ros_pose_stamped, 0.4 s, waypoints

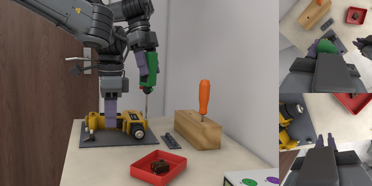R 174 -213 90, 0 0 -100, 0 -100 0, 18. L 307 -71 206, 21 -26 -94, -76 -64 1, 46. Base. Camera 126 -878 297, 18 96 -19, 98 -18 2
right_pose: {position: {x: 0.1736, y: -0.2132, z: 0.0901}, orientation: {x: -1.000, y: 0.000, z: -0.001, w: 0.001}}
right_gripper: {position: 0.0182}
left_pose: {position: {x: 0.3074, y: -0.0715, z: 0.2061}, orientation: {x: 0.894, y: -0.415, z: 0.150, w: 0.075}}
left_gripper: {position: 0.0461}
base: {forward: 0.0000, left: 0.0000, turn_left: 0.000}

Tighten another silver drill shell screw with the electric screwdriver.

right_pose: {position: {x: 0.1731, y: -0.2132, z: 0.0901}, orientation: {x: -1.000, y: 0.000, z: -0.001, w: 0.001}}
left_pose: {position: {x: 0.3058, y: -0.0699, z: 0.1991}, orientation: {x: 0.894, y: -0.415, z: 0.151, w: 0.074}}
left_gripper: {position: 0.0368}
base: {forward: -0.0001, left: 0.0000, turn_left: 0.000}
